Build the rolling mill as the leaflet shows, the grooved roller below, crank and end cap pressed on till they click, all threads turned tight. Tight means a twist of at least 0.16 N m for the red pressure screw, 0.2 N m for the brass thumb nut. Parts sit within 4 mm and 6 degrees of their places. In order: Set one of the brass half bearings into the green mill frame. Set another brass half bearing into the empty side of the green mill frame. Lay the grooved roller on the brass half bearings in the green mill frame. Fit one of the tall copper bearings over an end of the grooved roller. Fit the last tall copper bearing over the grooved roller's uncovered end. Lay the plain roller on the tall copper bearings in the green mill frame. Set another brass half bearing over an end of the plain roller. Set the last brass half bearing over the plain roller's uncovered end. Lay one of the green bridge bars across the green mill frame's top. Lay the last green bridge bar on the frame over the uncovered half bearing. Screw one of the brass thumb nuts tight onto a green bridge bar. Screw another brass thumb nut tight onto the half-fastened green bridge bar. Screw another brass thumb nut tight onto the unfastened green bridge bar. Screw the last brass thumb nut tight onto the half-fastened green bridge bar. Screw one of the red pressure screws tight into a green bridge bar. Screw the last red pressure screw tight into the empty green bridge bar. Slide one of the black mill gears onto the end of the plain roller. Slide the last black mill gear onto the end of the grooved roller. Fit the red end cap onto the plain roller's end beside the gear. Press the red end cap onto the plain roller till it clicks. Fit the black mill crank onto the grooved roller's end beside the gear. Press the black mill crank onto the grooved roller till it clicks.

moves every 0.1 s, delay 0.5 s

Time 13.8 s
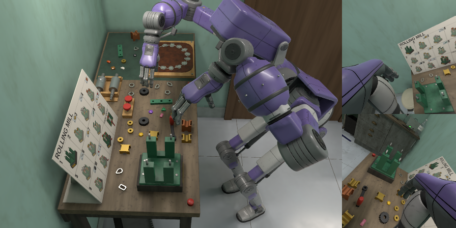C548 R482720499500600500483500401079t515499624i521593626m504594625r488594622e520690584 L516673412500600500594500535096t515512623i521394624m504394625r487393622e581662369

R522539499500460500500t500501500i500498500m500497500r500498500
R521541499500461500500t501512498i500490499m500494499r500498500
R519541499500465500500t500501500i500498500m500498500e485514479
R515538499500471500500t500499500m500499500
R510530499500480500500m500501500
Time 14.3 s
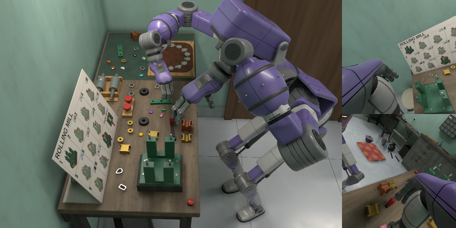C548 R494739499500600500550500413047t515517624i521578626m504580625r488579622e518696581 L516673412500600500594500535096t515512623i521394624m504394625r487393622e581662369

R506519500500489500500
R502507500
hold
hold
hold
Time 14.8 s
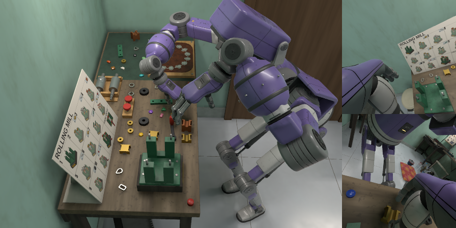C548 R504759498501600499591499458043t515518624i521576626m504576625r488577622e510703572 L516673412500600500594500535096t515512623i521394624m504394625r487393622e581662369

R499502500500500501500
R499504501501499501500
R500506501
R500506500
R500506500
R500506500
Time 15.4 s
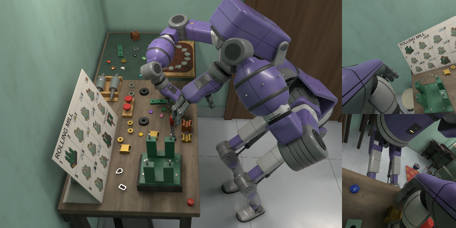C548 R505763498501600499593499463044t515517624i521576626m504577625r488577622e509706570 L516673412500600500594500535096t515512623i521394624m504394625r487393622e581662369

R500506500
R500506500
R500506500
R500506500
hold
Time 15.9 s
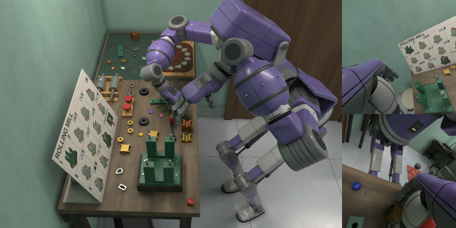C548 R505766499500600500593500464044t515517624i521576626m504577625r488577622e509707569 L516673412500600500594500535096t515512623i521394624m504394625r487393622e581662369

hold
Rt500502500i500498500m500499500r500498500
Rt500507500i500492500m500493500r500493500
Rt500512500i500488500m500489500r500488500
Rt500502500i500498500m500500501r500494500
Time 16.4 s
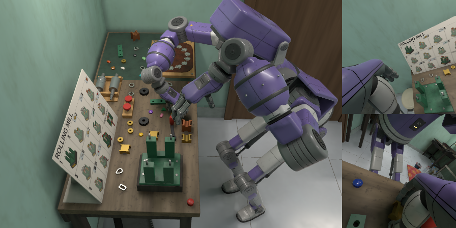C548 R505769499500600500593500464044t515517624i521576626m504577625r488577622e509708569 L516673412500600500594500535096t515512623i521394624m504394625r487393622e581662369

Rt500507498i500496498m500500499r500496500
Rt501518495i500492497m500498498r500497499
Rt502525492i499487496m500494497r500495499
Rt501522494m500496499
Rt501522493i499485496m500495499r501495498
R500500500i500485496r501495498
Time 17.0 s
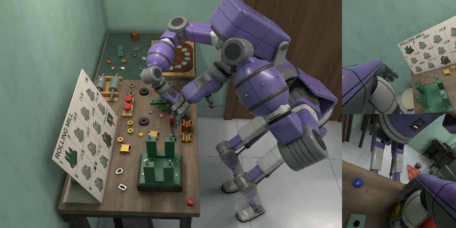C548 R505769499500600500593500464031t515523625i521569626m504570625r487569622e509708569 L516673412500600500594500535096t515512623i521394624m504394625r487393622e581662369

hold
R500499500t500523493r500496499
R500488499500501500500
R500474498500503500500
R499457490500507500500e498482502
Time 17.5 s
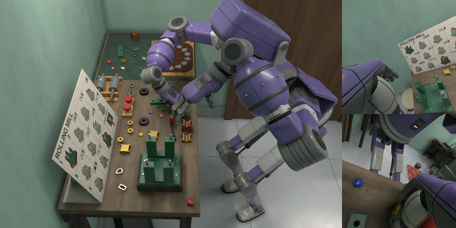C548 R505769499500600500593500464028t516526624i520569625m504569624r487568622e509708569 L516673412500600500594500535096t515512623i521394624m504394625r487393622e581662369

R497446481500511500500e494479496
R495442469500515500500e490480488
R494447461500517500500e487482481
R493452452500519500500e484481473
R493457446500521500500e483481466
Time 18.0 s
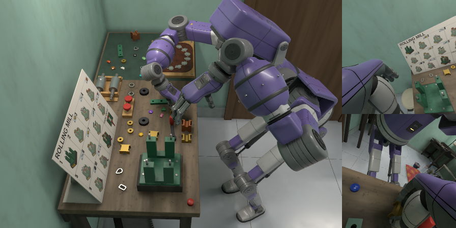C548 R505762498500600500592500462028t516526624i521569625m504569624r487567622e509707570 L516673412500600500594500535096t515512623i521394624m504394625r487393622e581662369

R492462441499522500500e484480462
R492467440499523500500e487480462
R492472438499523500500e488480456
R491475436499523500500e491480453
R491480435499522500500e494481451
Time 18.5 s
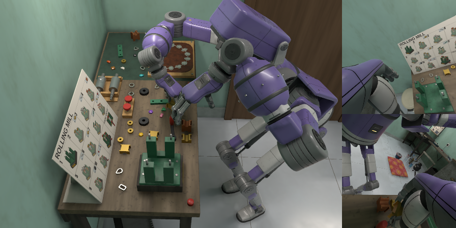C548 R502735479500600501577501436028t516526624i521569625m504569624r487567622e503696562 L516673412500600500594500535096t515512623i521394624m504394625r487393622e581662369

R490481432499523501500e498479446
R491490432500522501500t499523493e502483445
R490494431499520501500e506487442
R491505434499517501500e509494442
R491514441499515501500e511501447
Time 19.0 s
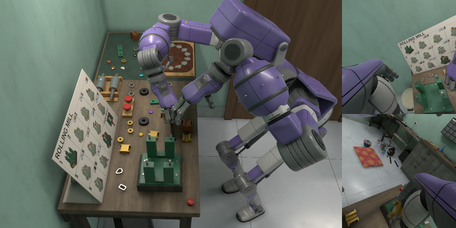C548 R498721451501600501550501413028t516526624i521569625m504569624r487567622e496686540 L516674412500600500594500535096t515512623i521394624m504394625r487393622e581663369

R493522456499512501500e510505463
R495528475499508501500e505509480
R497521490499504501500
hold
R500502500
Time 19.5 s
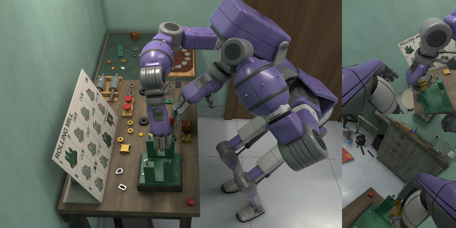C548 R493716412501600501513501401028t515526624i521569625m504569624r487568622e498678511 L516673412500600500594500535096t515512623i521394624m504394625r487393622e581662369

hold
hold
hold
R499500501501501500500
R499502501502502501500
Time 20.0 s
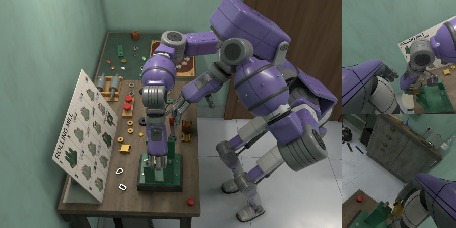C548 R491725403501600500503500400028t515526624i521569625m504569624r487568622e501681499 L516673412500600500594500535096t515512623i521394624m504394625r487393622e581662369

R499504500502502501500
R499505500
R499505500
R500505501
R500506500
R500506500
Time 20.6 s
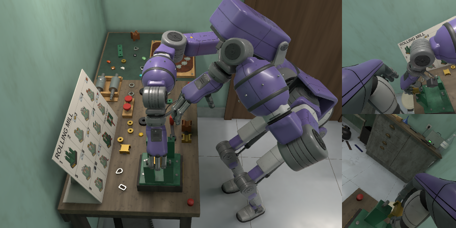C548 R491726403500600502501502400028t515526624i521569625m504569624r487568622e501681499 L516673412500600500594500535096t515512623i521394624m504394625r487393622e581662369

R500504500501500500500
hold
hold
R500511500
R500523500
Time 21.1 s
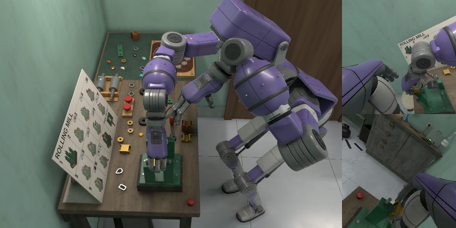C548 R491729403500600502501502400028t515526624i521569625m504569624r487568622e501682499 L516673412500600500594500535096t515512623i521394624m504394625r487393622e581662369

R500532500
R500532500e499513501
R500530501
R500526500
R500520500
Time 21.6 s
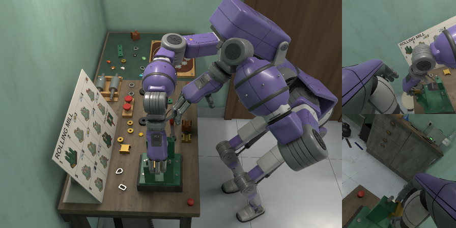C548 R491731403500600503501503400028t515526624i521569625m504569624r487568622e501683499 L516673412500600500594500535096t515512623i521394624m504394625r487393622e581662369

R500512500
R500505500
hold
hold
hold
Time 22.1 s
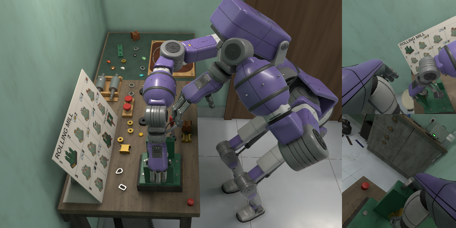C548 R491748403500600503501503400028t515526624i521569625m504569624r487568622e500691499 L516673412500600500594500535096t515512623i521394624m504394625r487393622e581662369

Rt500512497i500493498m500498499r500498499
Rt500501500i500500501m500499500r500500501
Rt500499500i500501500m500501500r500501500
Rt500499500i500502500m500502500r500502500
Rt500499500i500502500m500503500r500503499
Rt500498500i500503500m500503500r500503500
Rt500493500i500505500m500505501r500507500
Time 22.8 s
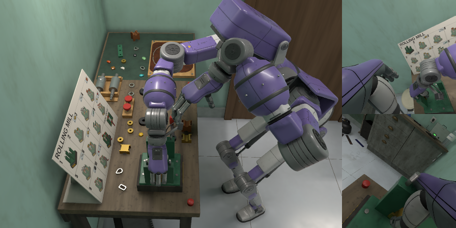C548 R491750403500600503501503400028t515526624i521569625m504569624r487568622e500693498 L516673412500600500594500535096t515512623i521394624m504394625r487393622e581662369

Rt500494500i500504500
Rt500496500
hold
R500493500m500501500
R500479500
R500462502
